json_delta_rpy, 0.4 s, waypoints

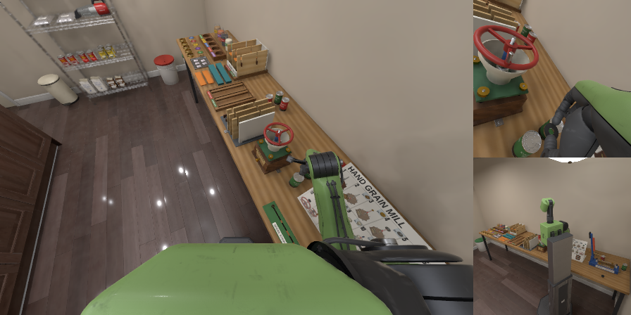R 426 -273 231, -1 0 -100, 87 -49 -1, 8, tips 17 30 107, 18 63 108, 6 44 65, -10 43 57. Base. Head 0 58. Camera 119 0 803, 53 0 -85, 0 -100 0

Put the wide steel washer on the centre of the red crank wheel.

{"arm": {"position": {"x": 156.7, "y": 48.1, "z": 37.5}, "rotation": {"roll": 0.5, "pitch": -0.2, "yaw": 15.0}, "grip": 0.00, "thumb": {"thumb_x": 0.2, "thumb_y": 4.1, "thumb_z": -1.5}, "index": {"index_x": 0.6, "index_y": -3.7, "index_z": -1.4}, "middle": {"middle_x": 0.0, "middle_y": 0.1, "middle_z": 0.0}, "ring": {"ring_x": 0.0, "ring_y": 0.0, "ring_z": -0.1}}}
